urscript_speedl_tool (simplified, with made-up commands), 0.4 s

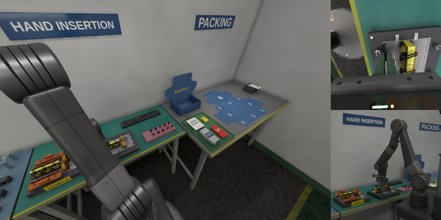R -356 637 386, 0 100 0, -51 0 86, 4. Base. Camera 701, 0 62 79, 100 0 0

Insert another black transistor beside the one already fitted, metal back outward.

speedl(in_tool([-0.001, 0.000, 0.008, 0.00, 0.00, 0.00]), a=5)
rq_move(223)
set_base([0.000, 0.000, 0.000])
